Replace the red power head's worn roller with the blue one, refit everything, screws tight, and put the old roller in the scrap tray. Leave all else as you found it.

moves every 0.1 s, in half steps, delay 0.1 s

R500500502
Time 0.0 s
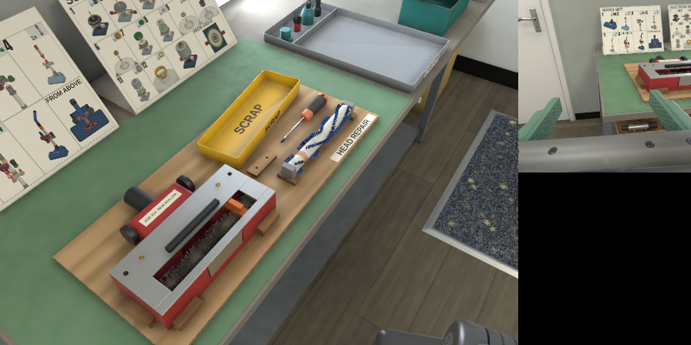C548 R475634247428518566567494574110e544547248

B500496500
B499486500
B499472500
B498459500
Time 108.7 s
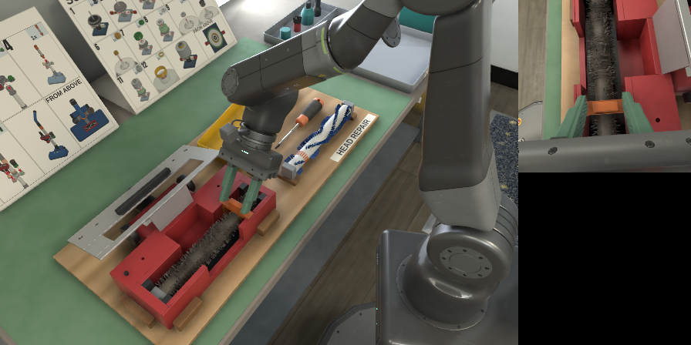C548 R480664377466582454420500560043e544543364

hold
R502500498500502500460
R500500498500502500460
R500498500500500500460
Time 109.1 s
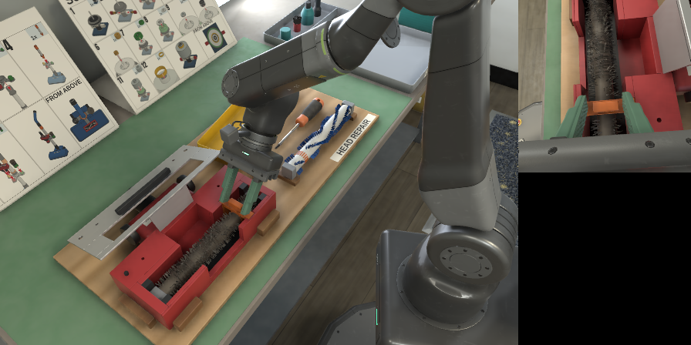C548 R480665377465582454421500561043e544543364

hold
R502500498500500500490
R502500498500500500490
R502500498500500500490
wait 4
R504480502
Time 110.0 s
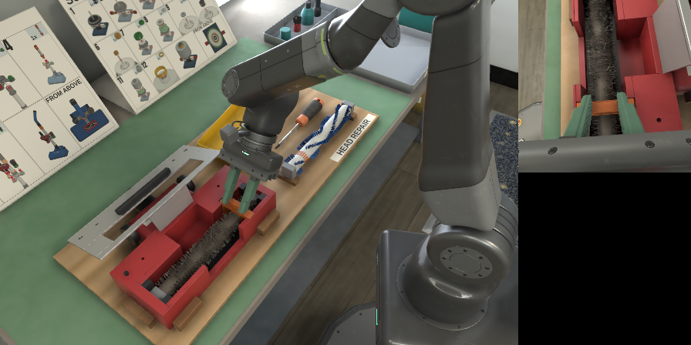C548 R480665377465582454421500561031e544543364

R509464509
R534470536
R559486567
R571496582
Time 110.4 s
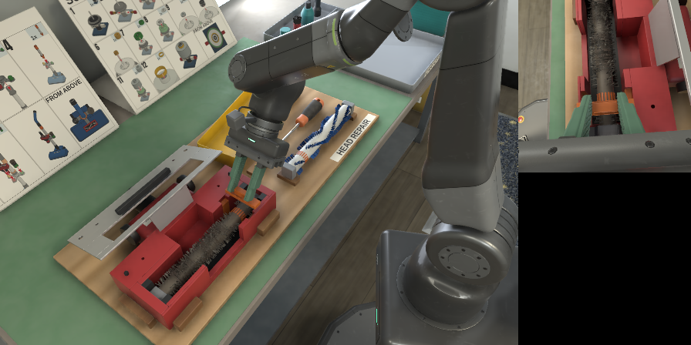C548 R485659383465582454421500561031e548542363

R571504582
R561532567
R545562547
R523572525
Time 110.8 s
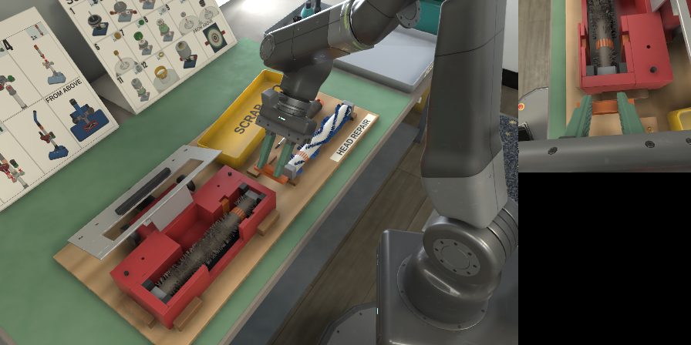C548 R499664399465582454421500561031e551543372

R507568507
R500550498
R500532498
R500514498
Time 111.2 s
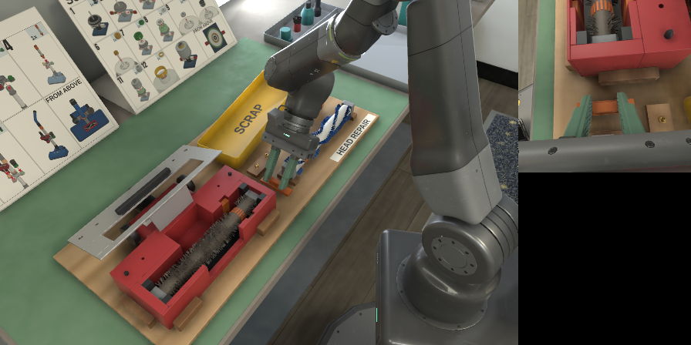C548 R500677401465582454421500561031e544549383

hold
hold
R500500498500500500513
hold
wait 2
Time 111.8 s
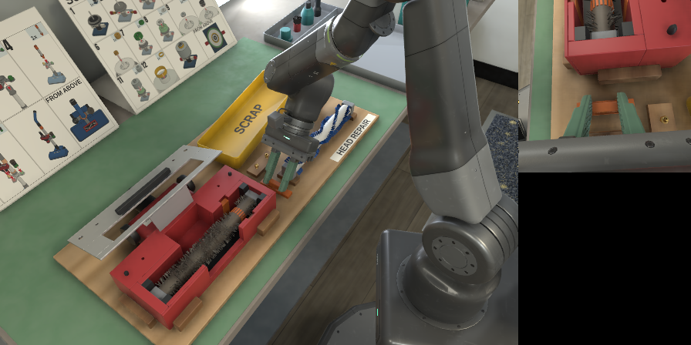C548 R500678401465582454420500561031e543550384

hold
R502498498
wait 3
R500478498
R498454496
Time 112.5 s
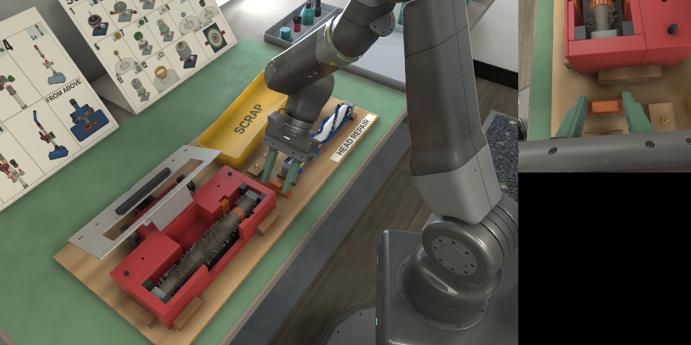C548 R500678401466582454421501561044e543550384

R486434480
R472426463500500500511
R456434441
R445448430
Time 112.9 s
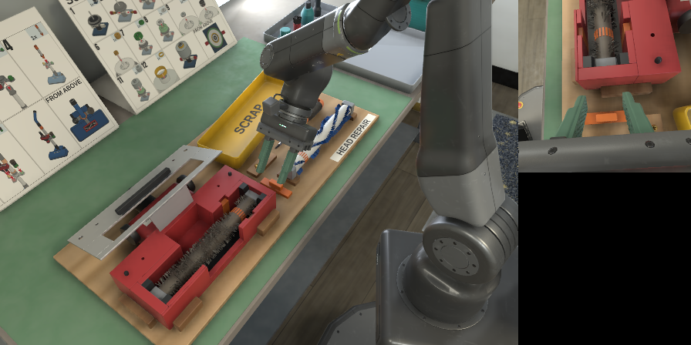C548 R497665397466582454421501561044e549544374

R440456423
R440456423
R440454423500500502500
R440456425
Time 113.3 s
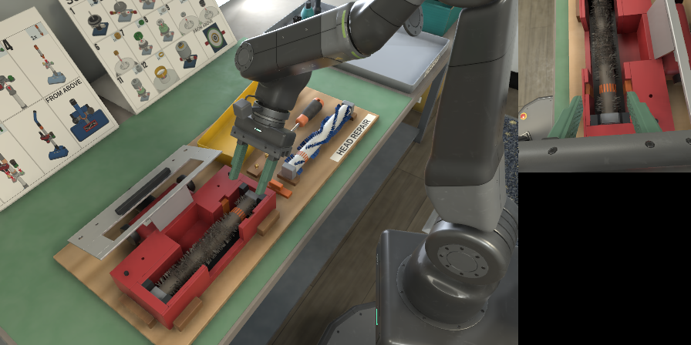C548 R484655381466582454420501561055e552541361

R442458427
R445460432
R460468447
R474478465
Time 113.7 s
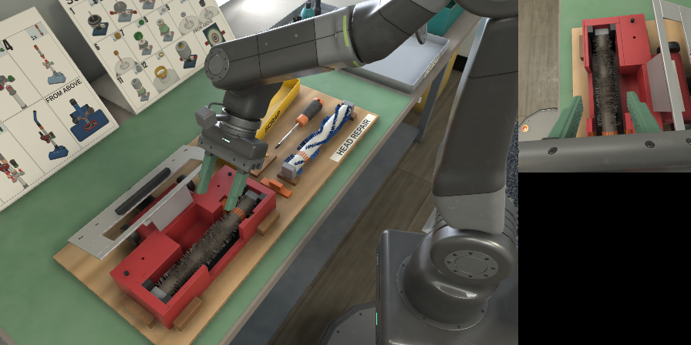C548 R472646366466582455420500561055e554539354

R488488483
hold
R500498500
hold
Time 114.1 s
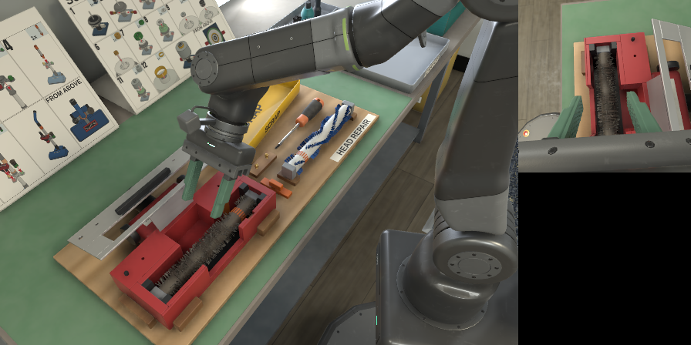C548 R468643361465582454420500561055e555539352

hold
hold
R502500500
hold
R502500500
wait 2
R502518500
R502542500
R500566500
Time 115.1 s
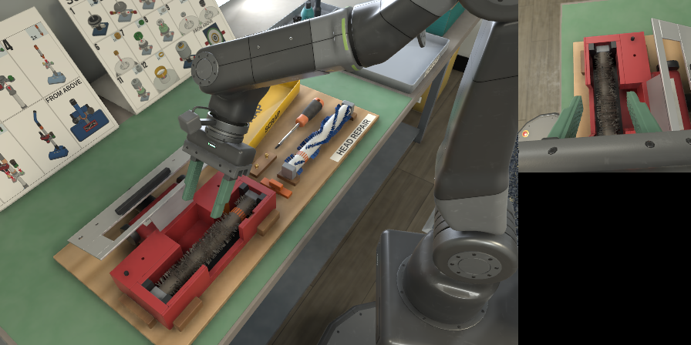C548 R468645361465582454420500561055e554539352

R500582498
R500584500
R502574500
R502558500
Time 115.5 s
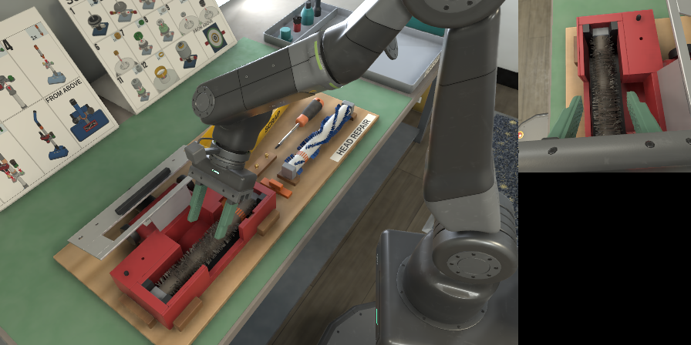C548 R468661361466582454420500560055e542543357

R502546498
R502536498
R502528500
R502516500
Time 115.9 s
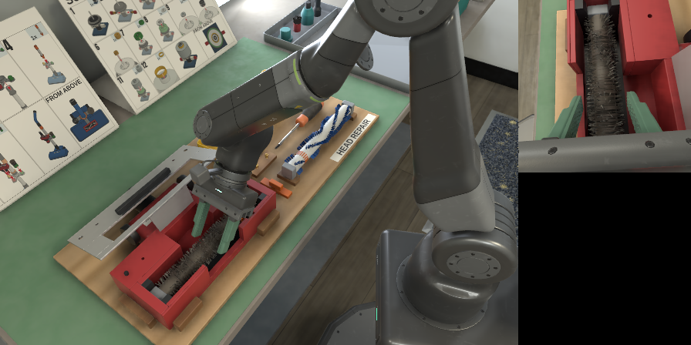C548 R468672361465582454420500561055e534547360

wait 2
R502498500500500500460
R502498500500500500460
R502498500500500500460
hold
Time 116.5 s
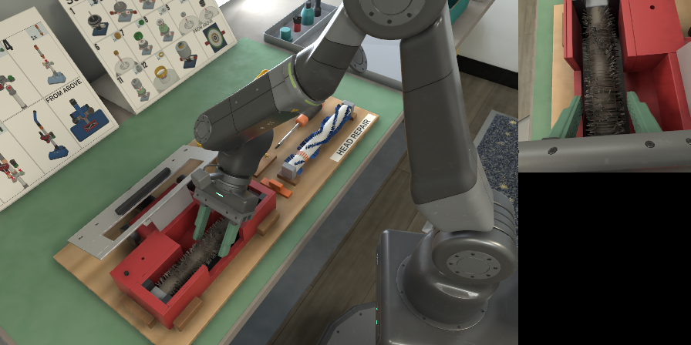C548 R468674361465582454420500561055e532548361

hold
R502500498500500500490
R502500498500500500490
R502500498500500500490
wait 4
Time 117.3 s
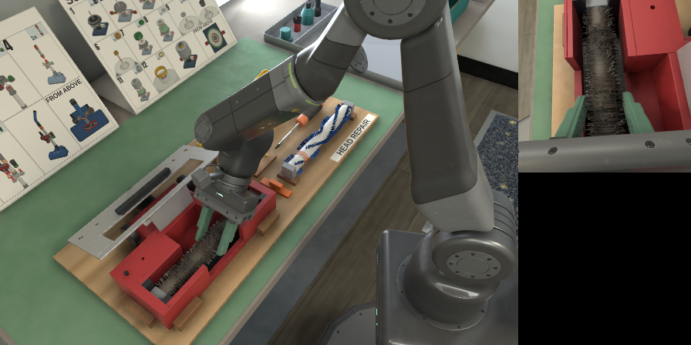C548 R468674361466582454420500561044e532548361

R500480500
R500458500
R502438498
R502422500
R505404507
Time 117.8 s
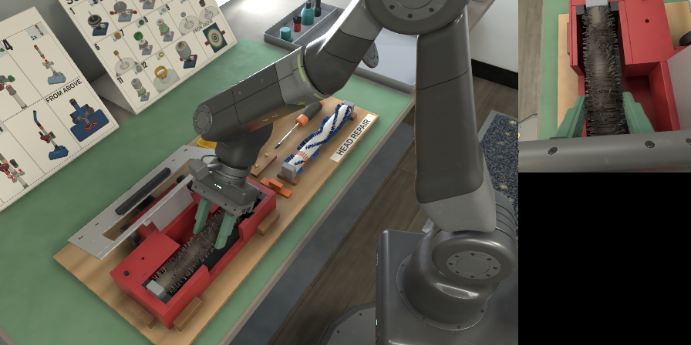C548 R468667361466582454420500561044e538545358

R512396517
R528424553500498500500
R545462587500494500500
R551488606500494500500
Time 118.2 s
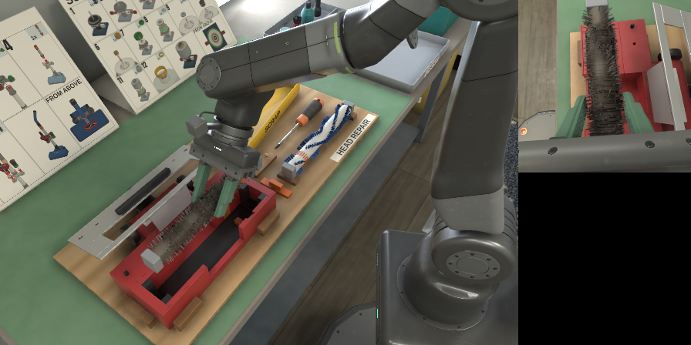C548 R471647367466582454420500560044e552540355

R552496610500494500500
R550500610500494500500
R546502612500494500500
R542502613500494500500
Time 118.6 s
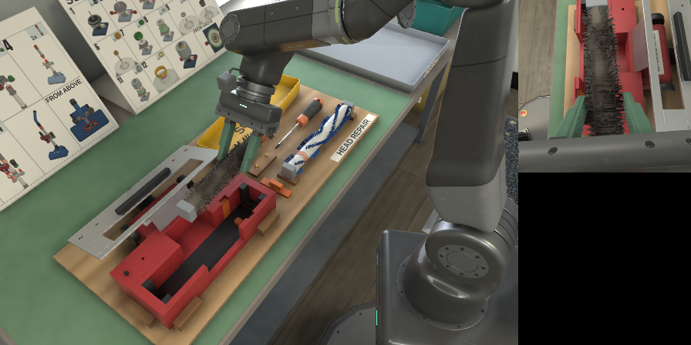C548 R482645390468582452417500556044e552541364

R538502615500494500500
R531502616502494500500
R527502616502494500500
R524500611500496500500
